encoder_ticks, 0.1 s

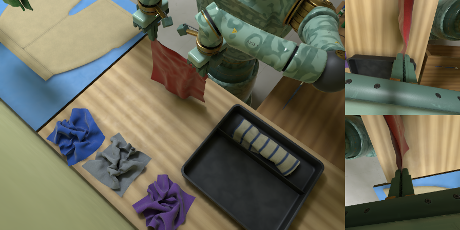R joints 125 37 -90 117 148 -114 27, 432 -129 228, 0 1 -100, 100 0 0, 2. L joints 129 28 -95 111 149 -109 19, 434 85 231, -1 1 -100, -99 14 1, 2. Torso joints 214. Base. Camera 856 304 933, -32 -26 -91, -65 76 1
3476,2474,1020,3376,3737,753,2358,2,3519,2371,972,3315,3742,806,2264,2,214,0,0,2048

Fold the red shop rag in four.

3521,2469,1021,3363,3794,734,2365,0,3560,2370,976,3303,3793,785,2270,0,214,0,0,2048
